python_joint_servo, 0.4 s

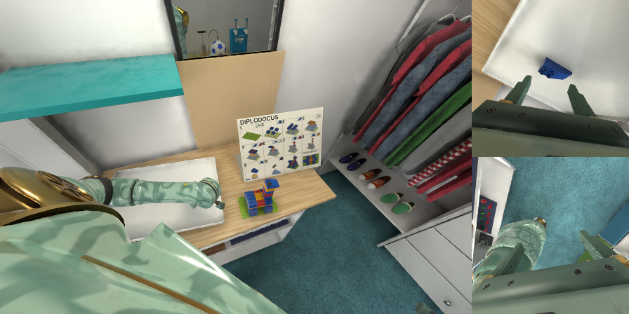R joints -15 -2 19 118 141 124 119, 246 -329 -4, 0 0 -100, 0 -100 0, 110. L joints 14 51 -53 119 56 -131 3, 318 364 53, 19 57 -80, -98 17 -11, 72. Torso joints 410. Base. Head 31 47. Camera 111 41 646, 58 35 -73, 51 -86 0
right.servo_j([-0.254, -0.040, 0.328, 2.056, 2.460, 2.157, 2.079])
right.gripper.move(0.110)
left.servo_j([0.250, 0.884, -0.917, 2.076, 0.972, -2.294, 0.060])
left.gripper.move(0.072)
torso.move(0.410)
base.move(0.000, 0.000, 0.000)
head.move(0.540, 0.821)

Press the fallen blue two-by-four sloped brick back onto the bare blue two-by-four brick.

left.servo_j([0.227, 0.870, -0.771, 2.050, 1.136, -2.275, 0.239])
left.gripper.move(0.038)
head.move(0.538, 0.821)
